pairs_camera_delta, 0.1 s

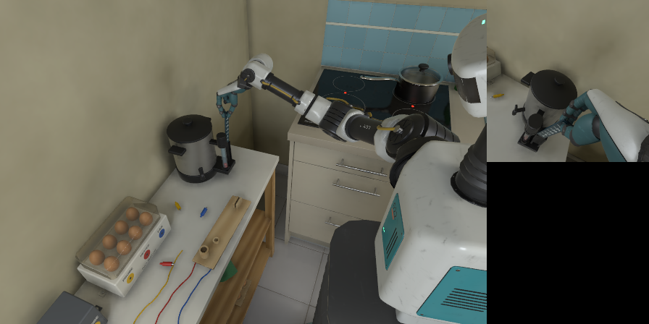R -62 -177 1163, -7 80 59, -92 -29 28, 0, tips 15 39 124, 23 54 125, 6 54 125, -10 42 56, -22 41 51. Base. Camera 945, -6 -72 -69

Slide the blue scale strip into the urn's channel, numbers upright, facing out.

position x=+1 y=+3 z=+2 rotation rx=+0.1 ry=+0.2 rz=+0.0 thumb thumb_x=+2 thumb_y=+12 thumb_z=-5 index index_x=-1 index_y=-7 index_z=-3 middle middle_x=+0 middle_y=-5 middle_z=-3 ring ring_x=+0 ring_y=+0 ring_z=+0 little little_x=+1 little_y=+0 little_z=+0 | base forward=+0 left=+0 turn_left=+0.0
